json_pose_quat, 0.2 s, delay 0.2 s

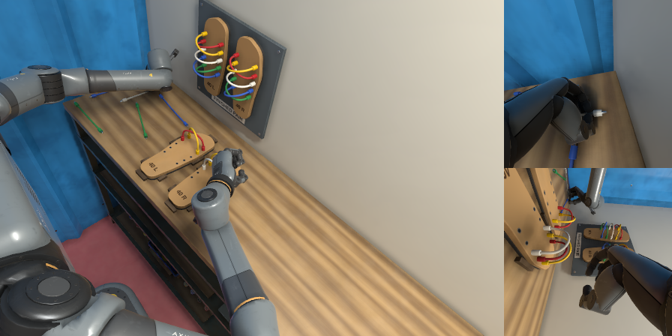R 580 -47 136, 87 -2 -50, 20 93 31, 8, tips 17 29 108, 25 64 109, 6 44 75, -13 40 67. L 645 541 -1, 34 3 -94, 42 -90 12, 0, tips 18 -35 108, 24 -53 109, 6 -44 75, -13 -40 67. Base. Camera 166 -424 779, 51 42 -75, 75 -64 15
{"right": {"position": [0.580, -0.047, 0.136], "rotation": [0.493, 0.165, 0.850, 0.084], "gripper": 0.008, "thumb": [0.017, 0.029, 0.108], "index": [0.025, 0.064, 0.109], "middle": [0.006, 0.044, 0.075], "ring": [-0.013, 0.040, 0.067]}, "left": {"position": [0.645, 0.541, -0.001], "rotation": [0.023, 0.960, 0.221, 0.170], "gripper": 0.000, "thumb": [0.018, -0.035, 0.108], "index": [0.024, -0.053, 0.109], "middle": [0.006, -0.044, 0.075], "ring": [-0.013, -0.040, 0.067]}, "base": [0.000, 0.000, 0.000]}

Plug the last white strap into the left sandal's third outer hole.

{"right": {"position": [0.581, -0.046, 0.136], "gripper": 0.009, "thumb": [0.017, 0.028, 0.108], "index": [0.026, 0.064, 0.109]}, "left": {"position": [0.645, 0.542, 0.000], "thumb": [0.022, -0.061, 0.091], "index": [0.022, -0.030, 0.089], "middle": [0.006, -0.044, 0.072], "ring": [-0.013, -0.040, 0.064]}}
